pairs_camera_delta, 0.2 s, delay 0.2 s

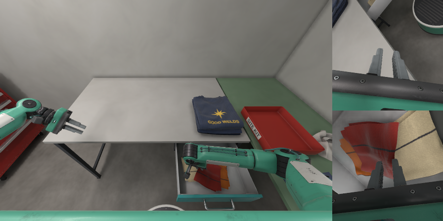R 198 336 718, 39 64 66, -86 -1 52, 18. L -421 94 606, 76 48 43, -56 83 6, 20. Base. Head 0 45. Camera 1469, 0 -71 -71

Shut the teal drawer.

R: position x=-28 y=-17 z=-22 rotation rx=-1.1 ry=-13.6 rz=+9.0 grip=+6 | L: position x=+0 y=+0 z=+0 | base forward=+0 left=+0 turn_left=+0.0 | head pan=+0.0 tilt=+0.1
